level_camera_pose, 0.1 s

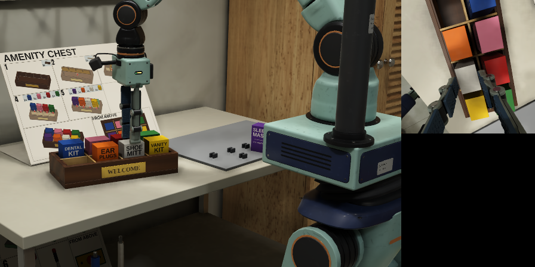R -157 422 1540, 0 100 1, -46 -1 89, 40. Base. Camera 1389, 1 26 96, 100 -2 0
R461605635500600501454499589040 B500500500

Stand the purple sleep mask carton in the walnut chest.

R465598637500600501458499591040
